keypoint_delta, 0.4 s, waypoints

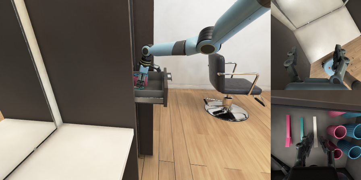R 11 347 857, -26 96 11, 9 -9 99, 22. L -295 125 35, -37 85 37, 65 -4 76, 104. Camera 1244, -2 41 91, 100 5 0

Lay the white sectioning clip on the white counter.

R500510499499499502500499502 L500500500
